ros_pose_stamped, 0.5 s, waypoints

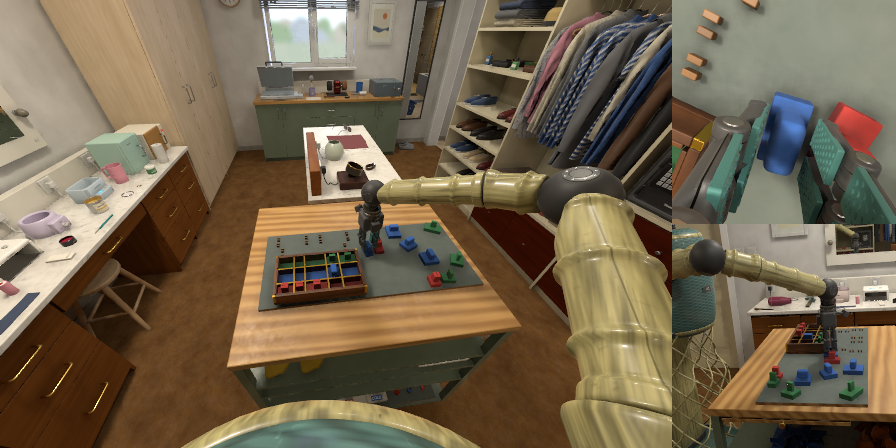R 824 -59 67, 0 0 -100, 39 -92 0, 34. Base. Camera 136 7 720, 77 7 -64, 9 -100 0
pose: {position: {x: 0.8241, y: -0.0588, z: 0.0667}, orientation: {x: -0.980, y: -0.200, z: -0.002, w: 0.000}}
gripper: {position: 0.0342}
base: {forward: 0.0000, left: 0.0000, turn_left: 0.000}

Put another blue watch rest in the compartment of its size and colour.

pose: {position: {x: 0.8238, y: -0.0580, z: 0.0660}, orientation: {x: -0.980, y: -0.200, z: -0.006, w: 0.000}}
gripper: {position: 0.0002}
base: {forward: 0.0000, left: -0.0002, turn_left: 0.000}
